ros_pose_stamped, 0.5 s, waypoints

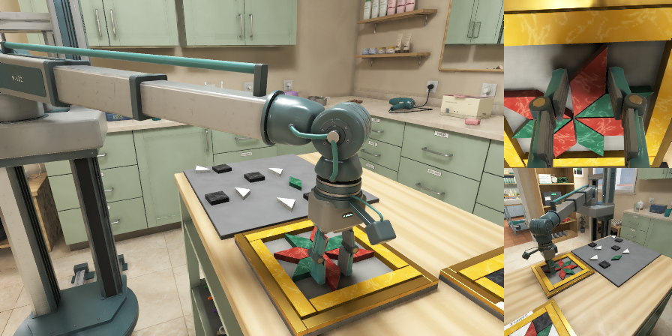R 764 578 28, 0 0 -100, 0 -100 0, 39. Base. Camera 1094 316 346, -88 34 -33, 37 93 -3
pose: {position: {x: 0.7636, y: 0.5781, z: 0.0282}, orientation: {x: -1.000, y: 0.001, z: 0.002, w: 0.002}}
gripper: {position: 0.0388}
base: {forward: 0.0000, left: 0.0000, turn_left: 0.000}

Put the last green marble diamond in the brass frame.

pose: {position: {x: 0.7358, y: 0.5892, z: 0.0687}, orientation: {x: -1.000, y: 0.021, z: 0.002, w: 0.002}}
gripper: {position: 0.0492}
base: {forward: 0.0003, left: 0.0000, turn_left: 0.000}
